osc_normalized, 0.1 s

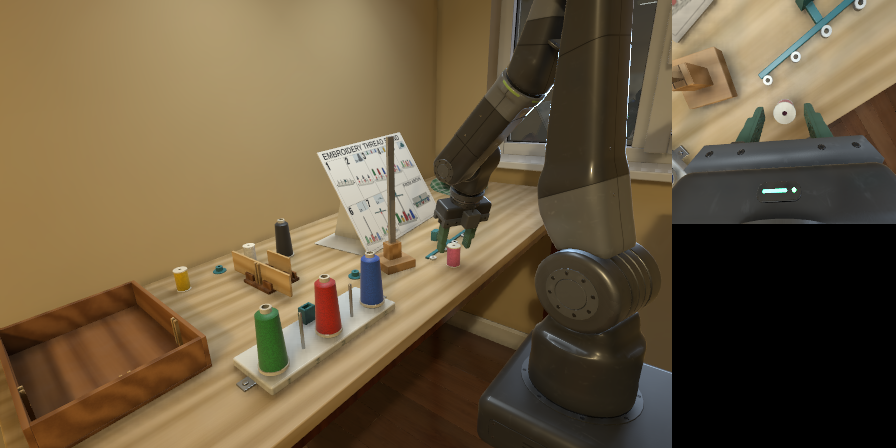R 372 -177 55, 26 -15 -96, -51 -86 0, 56. Base. Camera -32 606 419, 67 -66 -33, -72 -69 -7

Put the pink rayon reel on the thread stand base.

[0.000, 0.000, -0.010, 0.000, 0.000, 0.000, -0.02, 0.000, 0.000, 0.000]
